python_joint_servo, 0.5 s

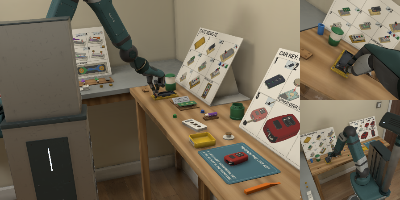R joints 68 20 134 -15 20, 258 -428 40, 22 -2 -97, 11 -99 4, 0, tips 15 40 125, 17 50 125, 7 44 67. Torso joints 549. Base. Camera -1242 -205 514, 94 -12 -32, -15 -99 -7
arm.servo_j([1.192, 0.348, 2.347, -0.270, 0.342])
arm.gripper.move(0.000)
arm.move_thumb(0.015, 0.040, 0.125)
arm.move_index(0.017, 0.050, 0.125)
arm.move_middle(0.007, 0.044, 0.067)
torso.move(0.549)
base.move(0.000, 0.000, 0.000)

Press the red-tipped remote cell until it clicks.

arm.servo_j([1.194, 0.385, 2.343, -0.302, 0.340])
arm.move_thumb(0.016, 0.048, 0.122)
arm.move_index(0.018, 0.043, 0.122)
arm.move_middle(0.007, 0.044, 0.066)
